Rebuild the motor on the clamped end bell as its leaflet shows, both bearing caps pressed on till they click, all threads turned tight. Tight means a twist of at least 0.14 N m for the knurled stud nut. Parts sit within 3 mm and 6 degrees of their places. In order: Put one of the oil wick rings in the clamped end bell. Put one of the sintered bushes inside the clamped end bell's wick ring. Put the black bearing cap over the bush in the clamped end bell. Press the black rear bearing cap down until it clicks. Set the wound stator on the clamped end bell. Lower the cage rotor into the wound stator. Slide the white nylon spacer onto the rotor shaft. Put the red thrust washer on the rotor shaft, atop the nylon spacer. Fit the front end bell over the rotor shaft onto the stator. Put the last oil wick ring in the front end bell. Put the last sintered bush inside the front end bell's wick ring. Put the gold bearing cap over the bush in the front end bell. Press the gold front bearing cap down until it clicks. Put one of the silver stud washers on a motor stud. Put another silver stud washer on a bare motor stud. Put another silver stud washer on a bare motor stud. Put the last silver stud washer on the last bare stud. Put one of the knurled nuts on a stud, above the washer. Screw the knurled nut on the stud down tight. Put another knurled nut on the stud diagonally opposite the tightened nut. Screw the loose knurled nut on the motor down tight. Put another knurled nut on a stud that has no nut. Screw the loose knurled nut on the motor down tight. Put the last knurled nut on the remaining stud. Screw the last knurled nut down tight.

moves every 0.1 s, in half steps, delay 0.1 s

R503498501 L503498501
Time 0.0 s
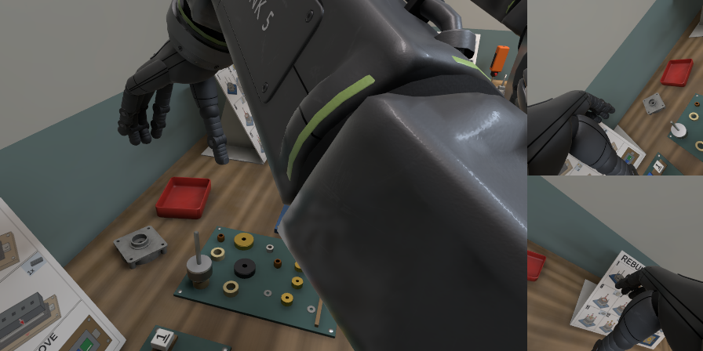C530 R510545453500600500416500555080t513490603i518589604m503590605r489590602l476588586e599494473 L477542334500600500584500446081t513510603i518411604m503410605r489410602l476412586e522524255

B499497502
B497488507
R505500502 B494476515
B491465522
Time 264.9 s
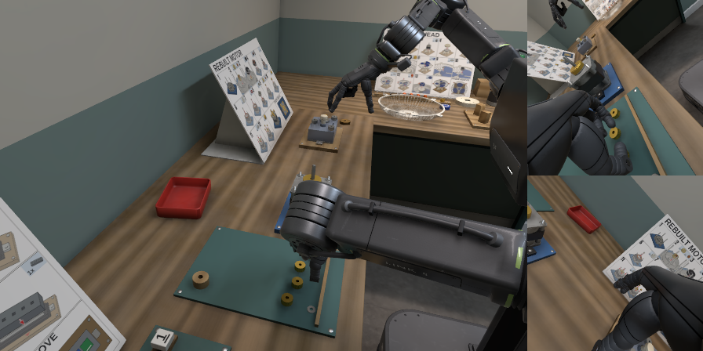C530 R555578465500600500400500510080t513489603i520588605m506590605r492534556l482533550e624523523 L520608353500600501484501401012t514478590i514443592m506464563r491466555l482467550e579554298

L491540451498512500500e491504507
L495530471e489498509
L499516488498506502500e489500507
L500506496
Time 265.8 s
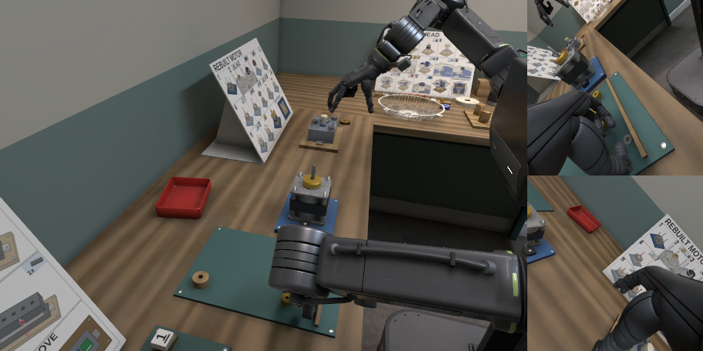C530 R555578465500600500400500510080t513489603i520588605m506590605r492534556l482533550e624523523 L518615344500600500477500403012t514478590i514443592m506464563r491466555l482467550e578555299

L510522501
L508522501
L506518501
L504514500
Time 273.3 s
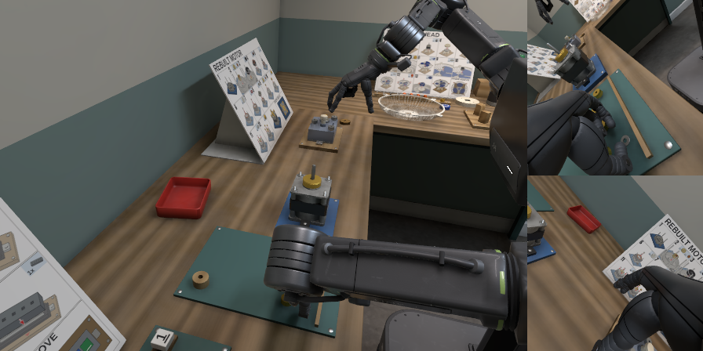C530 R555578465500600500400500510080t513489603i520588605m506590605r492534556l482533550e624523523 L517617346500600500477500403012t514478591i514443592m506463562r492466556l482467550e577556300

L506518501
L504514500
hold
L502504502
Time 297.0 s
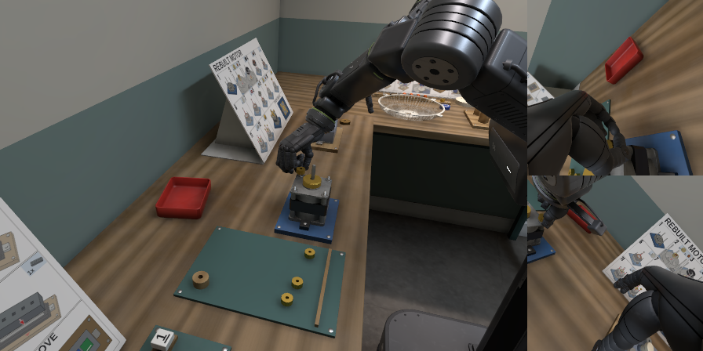C530 R555578466500600500400500510080t513489603i520588605m506590605r492534556l482533550e624523523 L517600417505598480597501525000t518469589i516456592m506463562r492466555l482467550e558520368

L556500504t498497501i500501500
L525500511t499496500i500501499
L482498516t500500499i500501500
L437500509t501493496i502508496m500501499r500500499l500500499
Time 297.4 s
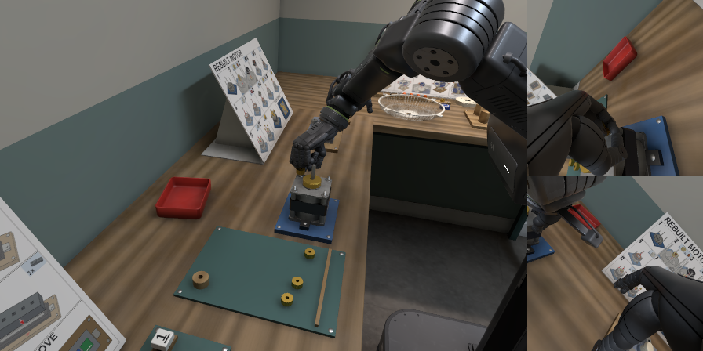C530 R555578466500600499400500510080t513489603i520588605m506590605r492534556l482533550e624523523 L524600420505598479597501524000t515466591i516455592m506463562r492466555l482467550e559518369

L414500499t502487491i503514491m500500497r500500497l500500498e485530508
L438502481t503482488i503517486e489516491
L479500470i500515488m500500497l501500498e496500477
L517498472t504484490i502514489m500500497r500500498l501500498e503490476
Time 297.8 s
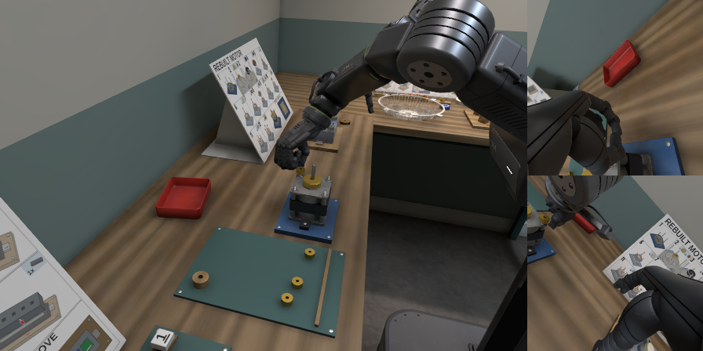C530 R554578465500600500400500510080t513489603i520588605m506590605r492534556l482533550e624523523 L513600420506598479597500525000t513465589i517458591m506463560r492466553l482467548e558522370

L538498482t503489494i502510493r500500498e505488487
L549500489t502495497i501505496m500500497r499500498l500500498e507486493
L555500492t501500499i500500499r499500498l500500498e508486499
L559500494i501500499m500500498r500500498
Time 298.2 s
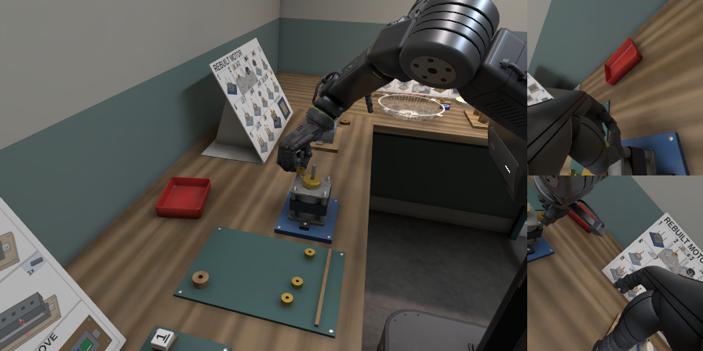C530 R555578466500600499400500510080t513489603i520588605m506590605r492534556l482533550e624523523 L517600418505598479597501525000t514464590i516458591m506463557r492466551l483467546e558520368

L554500500t500500499r500499499l500499499
L521500512t501494496i502508495m500500501
L478500522t502487491i502514490m500500501
L434500513t503484489i503517487m500500499r500499499l500499499
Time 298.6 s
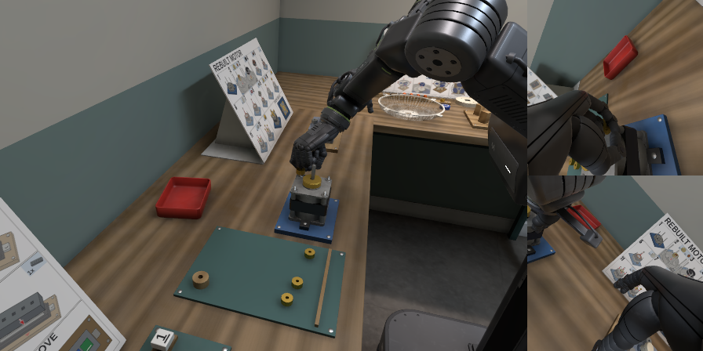C530 R555578466500600500400500510080t513489603i520588605m506590605r492534556l482533550e624523523 L524600419504598479597501524000t515465589i517456591m506463555r492466549l482466545e560518369

L418498497t503483489i504516488
L442500478r500499498
L481500468m500499499l500499499e498498478
L517498474i504516487m500499499
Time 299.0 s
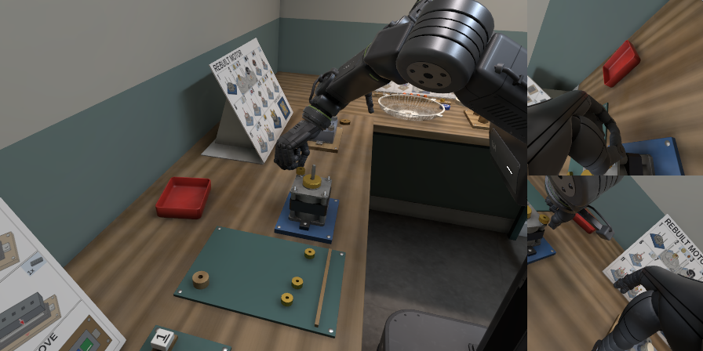C530 R554578465500600500400500510080t513489603i520588605m506590605r492534556l482533550e624523523 L514600420506598479597500525000t514465589i516457591m506463554r492465548l482465544e557523370

L536498484t502488492i503512491m500500498r500499498l500499498
L547498491t501493495i502508494m500500498
L553498494t500498498i501503498m500500498
L559500496t500501500i501500500
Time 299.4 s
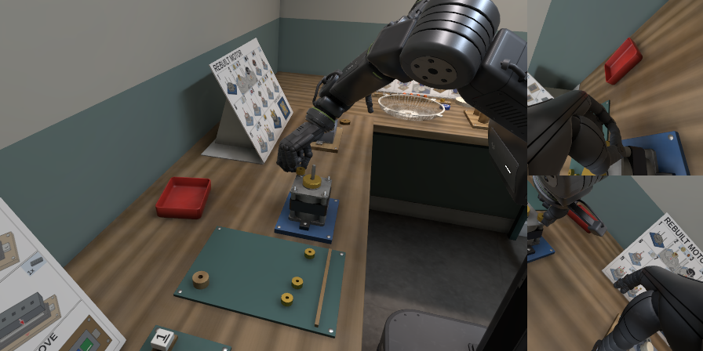C530 R555578466500600499400500510080t513489603i520588605m506590605r492534556l482533550e624523523 L517600418505598479597501525000t514465589i516457591m506463552r492464546l482464542e558520368

L554500500t500497498i501503498m500500502r500501502l501501502
L521500512t502490494i502510493m500500504r500501503
L476500522t503484489i503517487m500500503e495516528
L434500513t503484489m500500501r499500500e488526521
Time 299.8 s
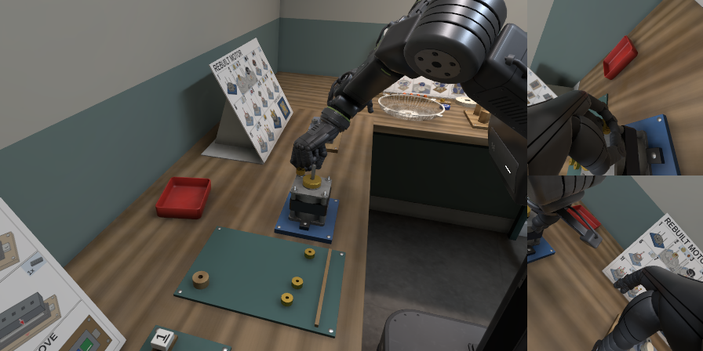C530 R555578466500600500400500510080t513489603i520588605m506590605r492534556l482533550e624523523 L524600419504598479597501524000t514465589i517457590m506462553r492464547l482465543e559519368

L415500501t504483489m500500499r499499499e485528510
L432500493l500500499
L461500492m500500499
Lt504485490i504515489m500499498r500499498
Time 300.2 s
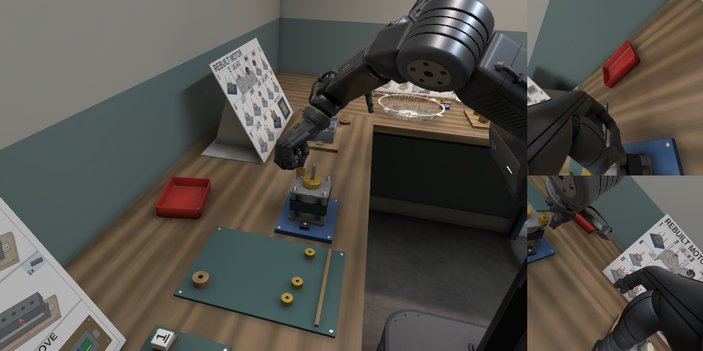C530 R554578465500600500400500510080t513489603i520588605m506590605r492534556l482533550e624523523 L512600420506598479597500525000t514464589i516457591m506462554r491464548l482465543e557523371

Lt503490494i503510493m500500498l500500498
Lt502495497i502506496m500500498r500499498
Lt501500499i501501499m500499498r500499498l500499499
L507500493t501501499i501500499m500500501r500501501l500500501
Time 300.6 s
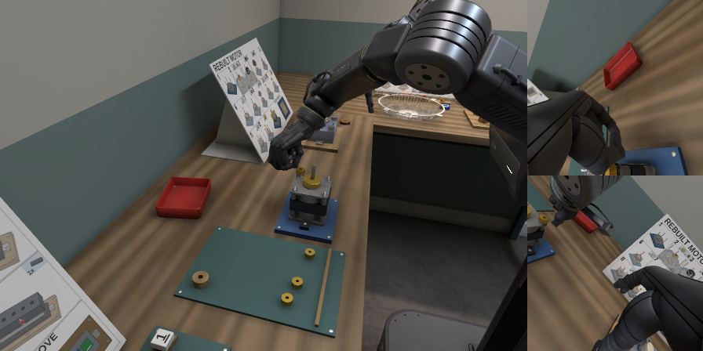C530 R555578466500600500400500510080t513489603i520588605m506590605r492534556l482533550e624523523 L511600420505598479597500525000t514465589i516457591m506462551r491463546l482465541e557523371

L516500480m500501503r500501503l501501503
L527498473m500501505r500502504
L536498480r500501503l501501503
L543498491t500499500m499500503r500501502
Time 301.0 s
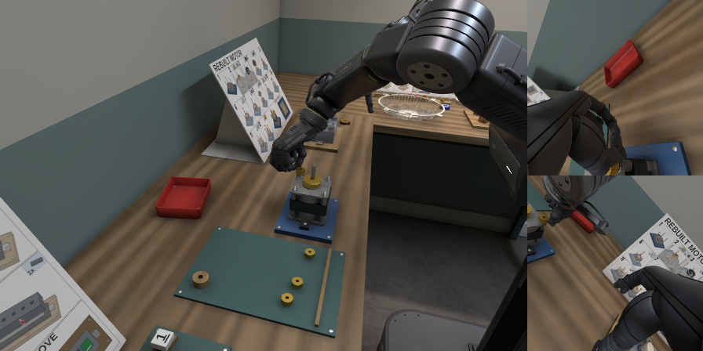C530 R555578466500600500400500510080t513489603i520588605m506590605r492534556l482533550e624523523 L513600418505598480597501525000t515466589i517457591m506463554r492464548l482466544e557522368

L551500497
L556500500t498497499i500504498r500500501l500500501
L560498500t499491495i502511493e511484507
L539500508t501485489i503517487m500500499r500500499l500500499
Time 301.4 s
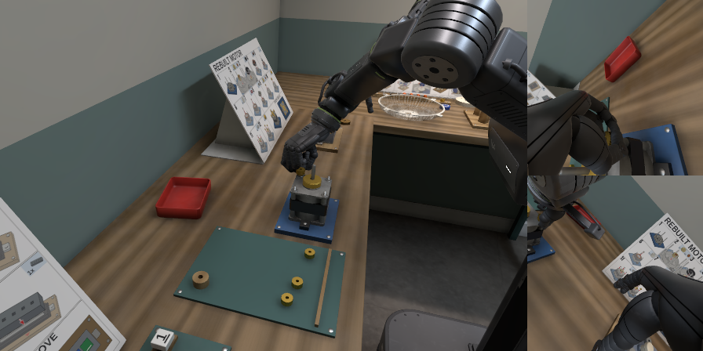C530 R554578466500600500400500510080t513489603i520588605m506590605r492534556l482533550e624523523 L520600418504598480597501524000t516465589i517456591m505463557r492465550l482466545e558520367

L500498518t503484489m500500498r500500498l500499498
L456498515t503484489i504516488
L421498506m500500498r500499498
L425502488i504517488m500500498l500499499
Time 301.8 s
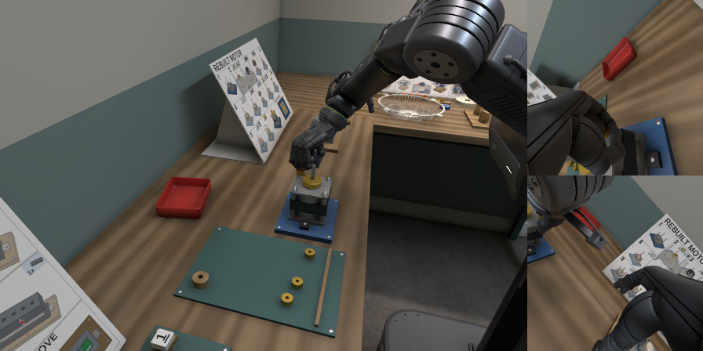C530 R555578465500600500400500509080t513489603i520588605m506590605r492534556l482533550e624523523 L520600421505598479597500525000t514464589i516457591m505463555r492465549l482465544e558521371

L459502473t503483489
L501500470r500499499e500492478
L529496477t503485490i504514489m500499498r500499498l500500499e508484485
L543498489t502490493i503510492l500499498e509484493
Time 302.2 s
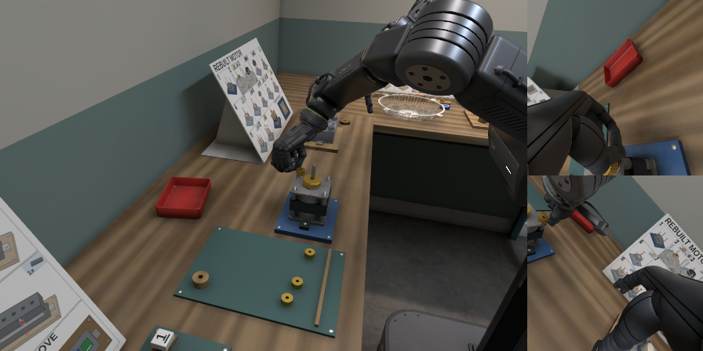C530 R554578466500600500400500510080t513489603i520588605m506590605r492534556l482533550e624523523 L513600418505598479597500525000t515465590i516458591m505463553r492464548l481465543e557522368

L549498493t501495496i502505496m500499498e508486497
L557500496t500500499i501501499m500499498r499499498e508486501
L561500498t499501499i500500499m500500501r500500501l501501501e508486505
L539500510t499497498i498503498m500501504r500501503l501502503
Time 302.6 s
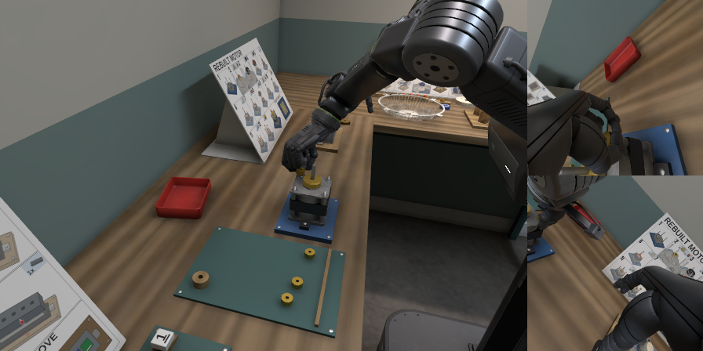C530 R555578466500600500400500510080t513489603i520588605m506590605r492534556l482533550e624523523 L521600418504598480597501525000t516465589i519457591m505461551r491463546l481464541e559519368

L496500522t501490494i500511493r500502504
L452500519t503484489i503517487r500501502
L419498507t503483489i503516488m501500500r500500499
L425500488m500500499l500499499
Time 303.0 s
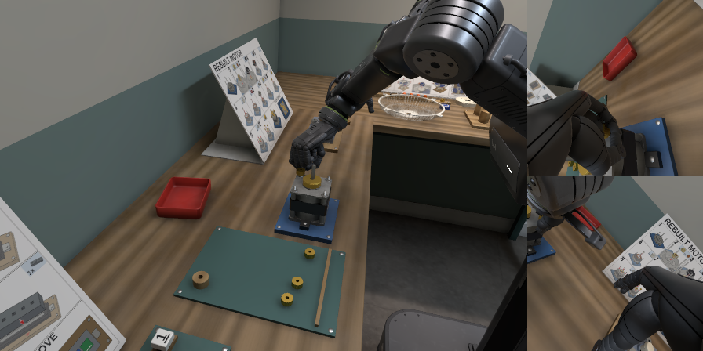C530 R555578465500600500400500510080t513489603i520588605m506590605r492534556l482533550e624523523 L522600420505598479597500525000t514465589i517458591m505462555r492465549l482466544e559520370

L461500472m500500498
L501500468t504483488i504516487e503492476
L529498477t504485490i504514489m500499498r500499498l500500499e508484485
L543498489t502490494i502510493m500500498l500499498
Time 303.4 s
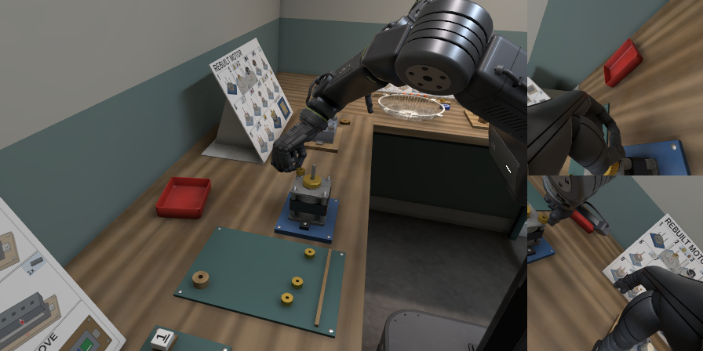C530 R554578466500600500400500510080t513489603i520588605m506590605r492534556l482533550e624523523 L513600418505598480597500525000t514465589i516458591m505462553r492464548l482465543e557522368

L551498493t501495497i501505497m500499498
L557498496t501500499i501500499m500499498r499499498
L561500496t500501499m500500501r500500501l500501501
L540500504t500497498i501504498m500501504r500501503l501502503
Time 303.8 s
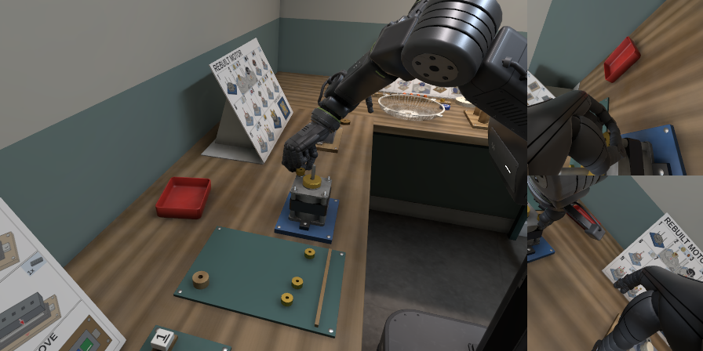C530 R555578466500600500400500510080t513489603i520588605m506590605r492534556l482533550e624523523 L520600418504598479597501524000t515465589i516457591m505461551r492463546l481464541e559519368

L500500518t502490494i502511493m500502505r500502504
L454500519t503484490i503517488m500501503r500501502
L421500508t503483489i503516488m500500499r500500499l500499500e486530517
L425502490t504483489l500499499e488522499
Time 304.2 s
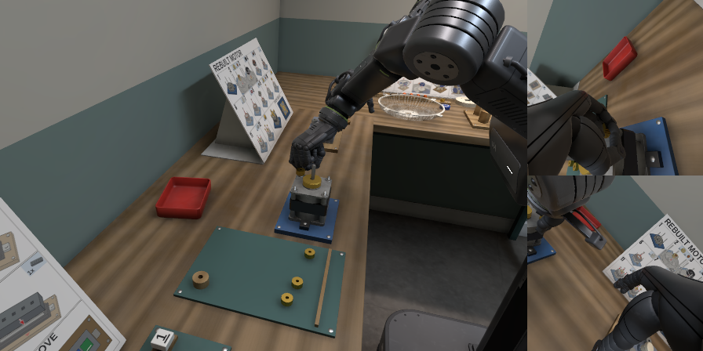C530 R555578465500600500400500510080t513489603i520588605m506590605r492534556l482533550e624523523 L520600421505598479597500525000t514465589i516458591m505463555r492465549l482466544e558521371

L461500472e494506481
L501498468t504483488i504516487r500499499e501494476
L529498477t503487492i503512491m500499498r500499498l500499498e504488482
L541498488t502492495i502508494e507488493
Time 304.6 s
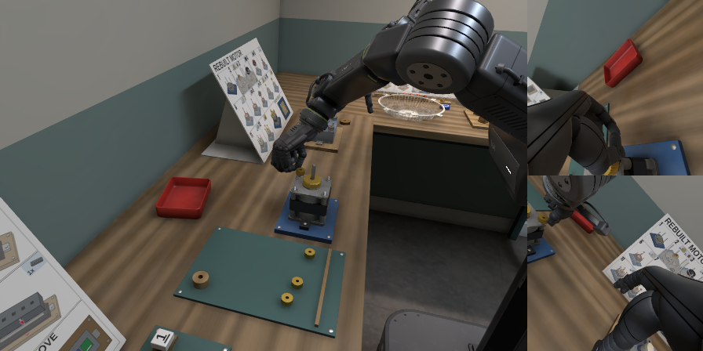C530 R554578466500600500400500510080t513489603i520588605m506590605r492534556l482533550e624523523 L514600418505598480597500524000t514465589i516458591m505463553r492464547l482465543e558521368

L551498491t501497498i501503498m500499498e506486497
L557500494t501500499i501500499e508486501
L561500496m500501502r500501502l501501502
L540500506t500497498i501504498m500501504r500501504l501502503
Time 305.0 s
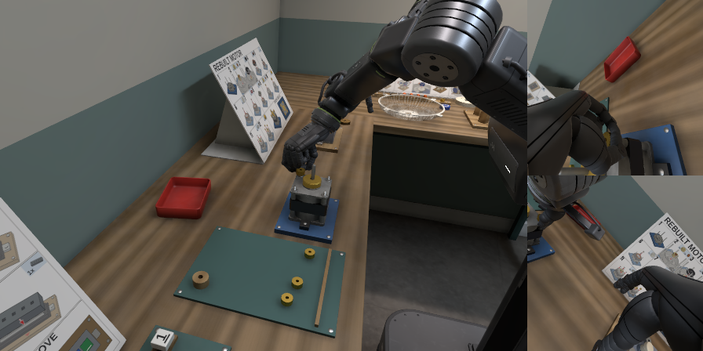C530 R555578466500600500400500510080t513489603i520588605m506590605r492534556l482533550e624523523 L520600418504598479597501524000t515465589i517457591m505461551r492464546l481464541e559519368

L498500520t501490494i501511493m500501504l501502503
L454500519t503484489i503517487r500500501
L421500509t503483489i502516488m500500499l500499500
L420500495r499499498l500499499
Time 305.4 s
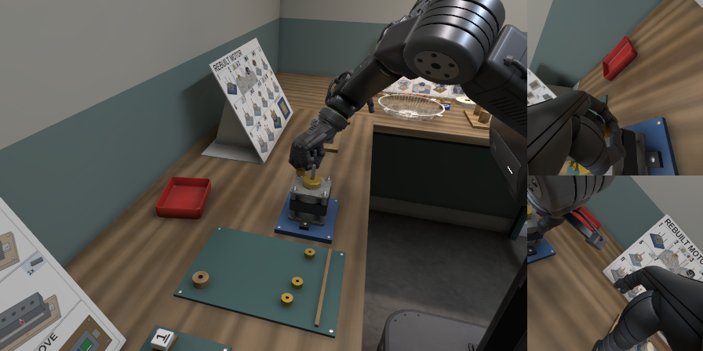C530 R555578465500600500400500509080t513489603i520588605m506590605r492534556l482533550e624523523 L522600420505598479597500525000t514465589i517457590m505463555r492465549l482466545e559520370

L447500490
Li504516487m500500499l500500499
Lt503487492i503513491m500500498r500499498l500500498
Lt502492495i502508494
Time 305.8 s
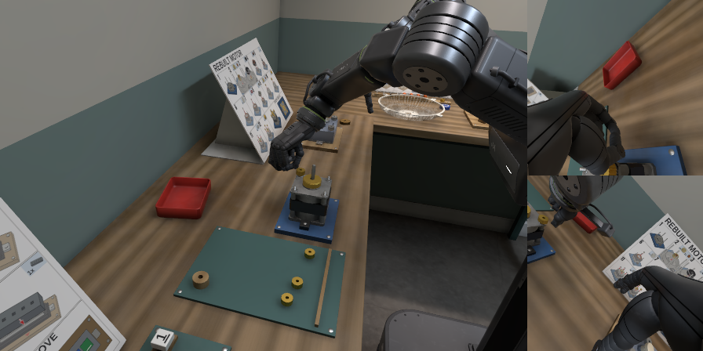C530 R554578465500600500400500510080t513489603i520588605m506590605r492534556l482533550e624523523 L511600420505598479597500525000t514464589i516458591m505463553r491464548l482465543e557524370

Lt501498498i501503498m500500498r500499498
Lt501500499i501501499m500499499l500499500
Li501500499m500500502r500501502l500500502
L507498491m500500504r500502503l501501503
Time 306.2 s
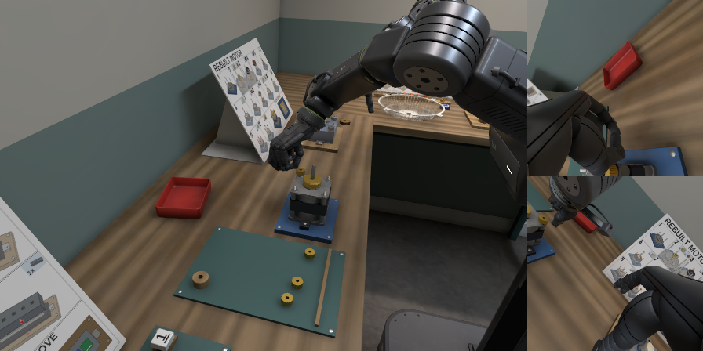C530 R555578466500600500400500510080t513489603i520588605m506590605r492534556l482533550e624523523 L511600420505598479597500525000t514466589i517457591m505462551r491463546l482465542e557524370

L516498480m500501504r500502504e505488487
L527498475t501499500m500501503l501501502e506484481
L536498480m500501502e507484487
L543498489r500500501l500500501e507486493
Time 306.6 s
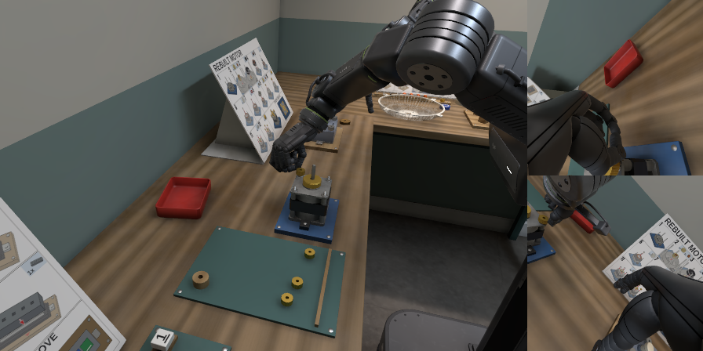C530 R555578466500600500400500510080t513489603i520588605m506590605r492534556l482533550e624523523 L513600418505598480597501524000t515465589i517456591m505463555r491465550l482466545e557522368

L551500495m500500501e508486499
L556500500
L562500501t498495496i501508495m500500501
L539500508t499493496i501510494m500499499r500500499l500500499
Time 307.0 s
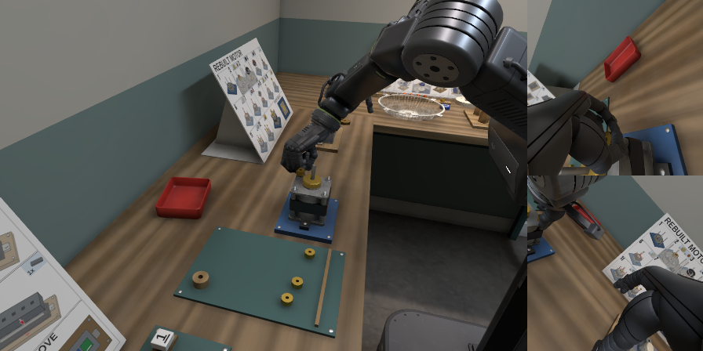C530 R554578466500600500400500510080t513489603i520588605m506590605r492534556l482533550e624523523 L520600418504598480597501524000t517464589i517455591m505463557r492465550l482466546e559519368

L500500518t501487491i503516489m500499498r500500498
L458498514t503485490i505518488m500500498l500499498
L421498504t503484489i504517488m500500498r500499498
L425502488m500500498e486524498
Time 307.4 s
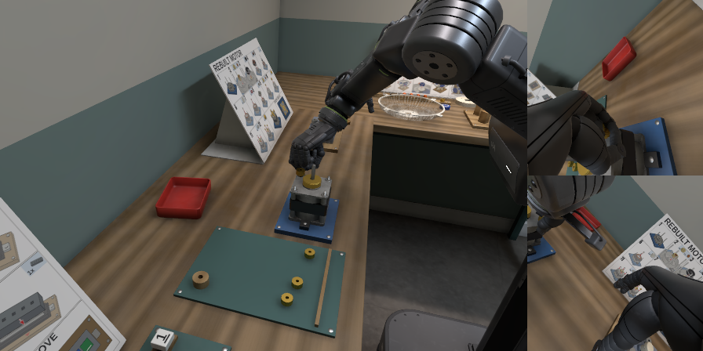C530 R555578465500600500400500509080t513489603i520588605m506590605r492534556l482533550e624523523 L520600421505598479597500525000t515464589i516457591m505463555r492465549l482466544e558521371

L459502473t503483488r500499499l500500499e494506481
L499498470i504517487m500499499e503490476
L529496477t502487492i503513491m500500498r500499498l500499498
L543498489t501492495i502508494m500500498
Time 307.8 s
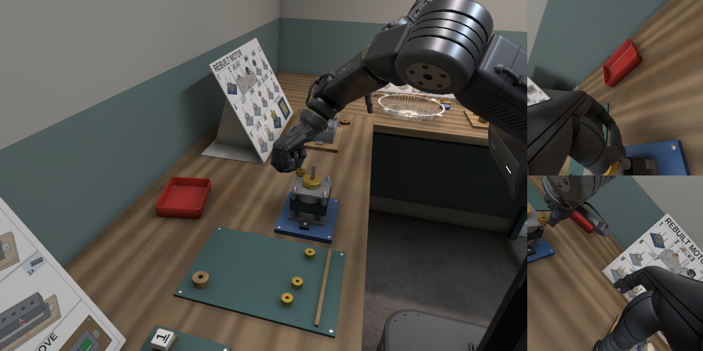C530 R554578466500600500400500510080t513489603i520588605m506590605r492534556l482533550e624523523 L513600418505598479597500525000t515465589i516457591m506463553r492464548l481465543e557522368

L553498494t500498498i501504498m500500498r500499498
L559498496t500501499i501501499m500499500
L563500497m500500502r500501502l501501502
L540500506t499497498i501505497m500501504r500502503l501502503
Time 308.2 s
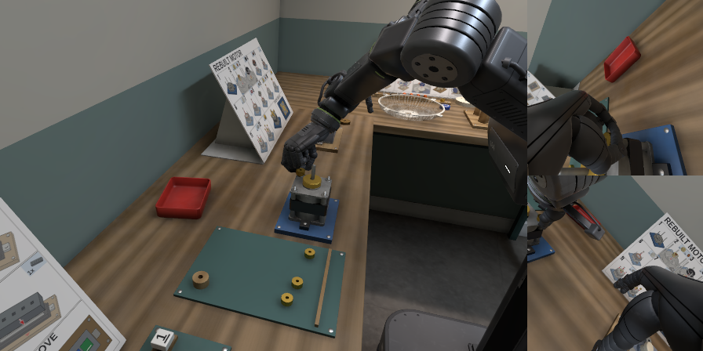C530 R555578466500600499400500510080t513489603i520588605m506590605r492534556l482533550e624523523 L520600418504598479597501525000t516465589i517456591m506462551r492463546l481464542e559519368

L500500518t501490494i502512492m500501504r500502504
L454500519t503484489i503517487m500500502r500500501e491522525
L419500509t503483489m500499499r500499499l500499500e486528517
L425500490i504516488l500499499
